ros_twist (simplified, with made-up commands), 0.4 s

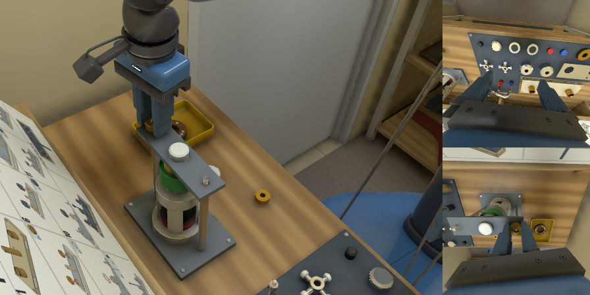R 692 -170 198, 0 0 -100, 28 -96 0, 23. L 467 221 184, 28 0 -96, 0 100 0, 94. Base. Camera 916 297 703, -41 -54 -73, -84 54 6

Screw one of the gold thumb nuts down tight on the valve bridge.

right_twist: {linear: {x: -0.001, y: 0.001, z: -0.001}, angular: {x: 0.00, y: -0.01, z: 0.06}}
right_gripper: {position: 0.033}
left_twist: {linear: {x: 0.000, y: 0.000, z: 0.000}, angular: {x: 0.00, y: 0.00, z: 0.00}}
left_gripper: {position: 0.094}
cmd_vel: {linear: {x: 0.000, y: 0.000}, angular: {z: 0.000}}
